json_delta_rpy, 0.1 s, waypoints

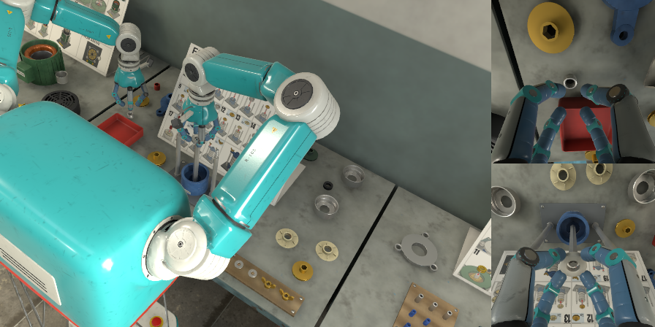R 360 -38 200, -1 0 -100, 69 72 0, 29, tips 0 -21 122, 21 0 123, 0 21 123, -21 0 123. L 456 290 59, -9 -4 -99, 71 -70 -4, 29, tips 0 21 123, 21 0 123, 0 -21 123, -21 0 123. Base. Camera -299 -506 1004, 61 30 -74, 56 -82 13

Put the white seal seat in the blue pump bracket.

{"right": {"position": {"x": 0.3, "y": -0.8, "z": -18.3}, "grip": 0.11, "thumb": {"thumb_x": 0.0, "thumb_y": 3.1, "thumb_z": -1.1}, "index": {"index_x": -4.6, "index_y": 0.0, "index_z": -1.5}, "middle": {"middle_x": 0.0, "middle_y": -6.1, "middle_z": -1.6}, "ring": {"ring_x": 4.2, "ring_y": 0.0, "ring_z": -1.6}}, "left": {"position": {"x": 0.1, "y": -0.4, "z": -0.8}, "thumb": {"thumb_x": 0.0, "thumb_y": -0.1, "thumb_z": 0.0}, "index": {"index_x": 0.3, "index_y": 0.0, "index_z": 0.1}, "middle": {"middle_x": 0.0, "middle_y": -0.3, "middle_z": 0.1}, "ring": {"ring_x": -0.3, "ring_y": 0.0, "ring_z": 0.1}}, "base": {"forward": 0.4, "left": 0.0, "turn_left": 0.0}}
